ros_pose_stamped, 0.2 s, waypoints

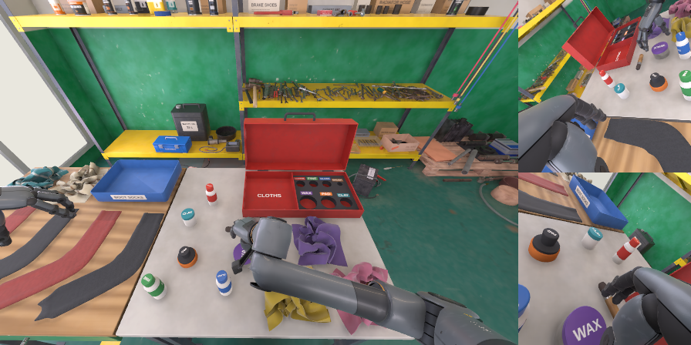R 421 43 901, 0 0 -100, 83 56 0, 90, tips 17 -5 124, 28 100 125, 6 101 125, -13 40 67. L 394 530 1055, 0 1 -100, -69 72 1, 96, tips 17 13 122, 29 -106 123, 6 -107 125, -18 -107 121. Base. Head 0 42. Camera 134 0 1462, 74 0 -67, 0 -100 0
right_pose: {position: {x: 0.4208, y: 0.0434, z: 0.9005}, orientation: {x: 0.469, y: 0.883, z: -0.002, w: 0.001}}
right_gripper: {position: 0.0895}
right_thumb: {thumb_x: 0.0171, thumb_y: -0.0053, thumb_z: 0.1242}
right_index: {index_x: 0.0285, index_y: 0.1000, index_z: 0.1250}
right_middle: {middle_x: 0.0056, middle_y: 0.1014, middle_z: 0.1245}
right_ring: {ring_x: -0.0131, ring_y: 0.0404, ring_z: 0.0666}
left_pose: {position: {x: 0.3939, y: 0.5304, z: 1.0553}, orientation: {x: -0.374, y: 0.927, z: 0.006, w: 0.002}}
left_gripper: {position: 0.0960}
left_thumb: {thumb_x: 0.0169, thumb_y: 0.0127, thumb_z: 0.1219}
left_index: {index_x: 0.0291, index_y: -0.1060, index_z: 0.1235}
left_middle: {middle_x: 0.0056, middle_y: -0.1070, middle_z: 0.1246}
left_ring: {ring_x: -0.0180, ring_y: -0.1070, ring_z: 0.1210}
base: {forward: 0.0000, left: 0.0000, turn_left: 0.000}
head: {pan: 0.001, tilt: 0.734}

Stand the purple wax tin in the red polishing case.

right_pose: {position: {x: 0.4208, y: 0.0434, z: 0.8682}, orientation: {x: 0.473, y: 0.881, z: -0.002, w: 0.001}}
right_gripper: {position: 0.0777}
right_thumb: {thumb_x: 0.0171, thumb_y: -0.0023, thumb_z: 0.1242}
right_index: {index_x: 0.0286, index_y: 0.0968, index_z: 0.1256}
right_middle: {middle_x: 0.0056, middle_y: 0.0974, middle_z: 0.1245}
right_ring: {ring_x: -0.0131, ring_y: 0.0404, ring_z: 0.0655}
left_pose: {position: {x: 0.3941, y: 0.5301, z: 1.0559}, orientation: {x: -0.374, y: 0.927, z: 0.006, w: 0.002}}
left_thumb: {thumb_x: 0.0168, thumb_y: 0.0126, thumb_z: 0.1220}
left_middle: {middle_x: 0.0056, middle_y: -0.1069, middle_z: 0.1246}
base: {forward: 0.0003, left: 0.0000, turn_left: -0.001}
head: {pan: -0.001, tilt: 0.734}
